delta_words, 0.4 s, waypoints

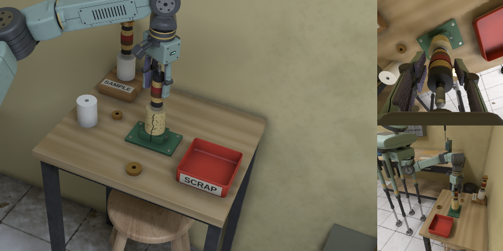R -3 735 1035, 0 100 0, 67 1 -74, 48. Camera 920, 7 64 77, 99 -10 0

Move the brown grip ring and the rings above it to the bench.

R down 3 close 40
